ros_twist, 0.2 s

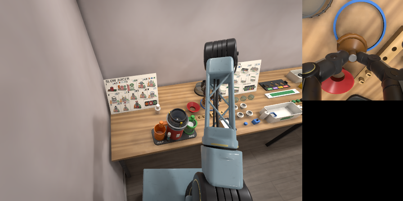R 805 -285 116, -5 -5 -100, -72 -69 7, 10, tips 0 -18 175, 30 95 176, 0 15 177, -30 105 172. Base. Camera 18 202 985, 65 0 -76, -1 -100 0

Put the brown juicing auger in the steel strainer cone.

twist: {linear: {x: -0.028, y: 0.032, z: 0.174}, angular: {x: 0.00, y: 0.00, z: 0.00}}
gripper: {position: 0.000}
thumb: {thumb_x: 0.000, thumb_y: 0.000, thumb_z: 0.000}
index: {index_x: 0.000, index_y: 0.000, index_z: 0.000}
middle: {middle_x: 0.000, middle_y: 0.000, middle_z: 0.000}
ring: {ring_x: 0.000, ring_y: 0.000, ring_z: 0.000}
cmd_vel: {linear: {x: 0.000, y: 0.000}, angular: {z: 0.00}}
